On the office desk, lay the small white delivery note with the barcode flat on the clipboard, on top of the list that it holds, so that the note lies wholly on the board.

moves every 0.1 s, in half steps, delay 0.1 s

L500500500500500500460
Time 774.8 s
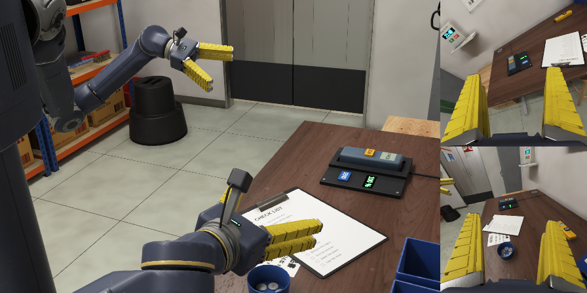C525 R520606414557517581577525441110e407610335 L498605596588531463453540421110e375632598

L504508492494500500460
L513518480484500501460
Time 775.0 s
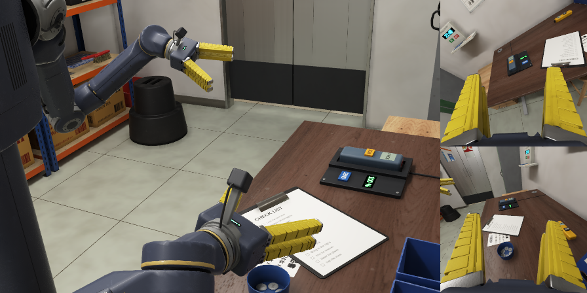C525 R520606414557516581577525441110e407610335 L498605595588530463453539421110e375633597

L521530467472500501500
L526536459466502503460
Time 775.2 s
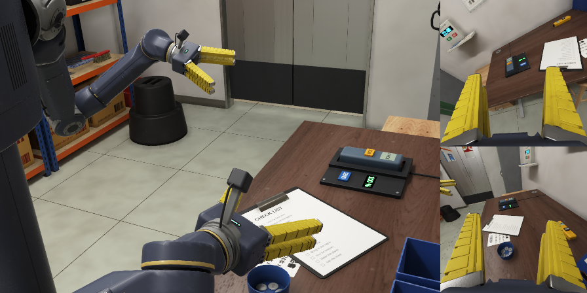C525 R520606414557517581577525441110e407610335 L500608592588527460453531417099e377636593

L528542455462502503460
L528542455462500503464
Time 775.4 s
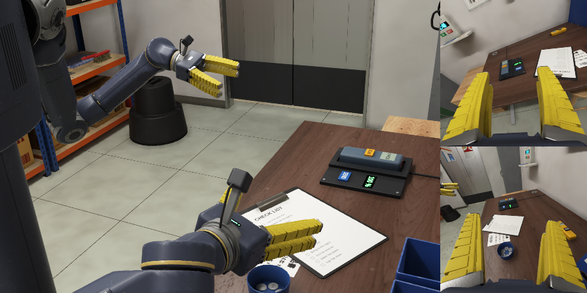C525 R520606414557517581577525441110e407610335 L503613587587522456452518414073e380640587

L521532465470500503500e507522462
Le481486519
